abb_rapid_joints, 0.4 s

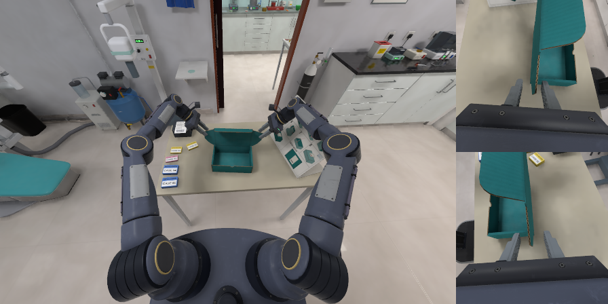R joints 22 67 38 42 -17 78 -89, 661 -188 185, 1 62 -79, 100 -5 -2, 44. L joints 15 76 51 30 -31 85 -87, 677 126 185, -5 -62 -79, -100 5 2, 34. Torso joints 583. Base. Head 0 52. Camera 51 -1 790, 62 0 -79, 0 -100 0
T_ROB_R: MoveAbsJ [22.5,67.2,38.1,41.9,-17.0,77.5,-88.6], vmax, fine, tool0;
T_ROB_R: g_MoveTo 43.7;
T_ROB_L: MoveAbsJ [15.4,76.3,50.5,29.6,-30.6,85.1,-86.6], vmax, fine, tool0;
T_ROB_L: g_MoveTo 34.5;
Set_torso [582.7];
Set_base [0.0,0.0,0.0];
Set_head [-0.1,51.6];

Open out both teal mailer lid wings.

T_ROB_R: MoveAbsJ [24.8,63.4,37.3,52.1,-16.3,67.6,-82.0], vmax, fine, tool0;
T_ROB_R: g_MoveTo 0.0;
T_ROB_L: MoveAbsJ [20.1,72.1,49.9,43.3,-30.1,73.8,-78.1], vmax, fine, tool0;
T_ROB_L: g_MoveTo 1.2;
Set_base [0.0,0.1,0.0];
Set_head [0.0,51.6];
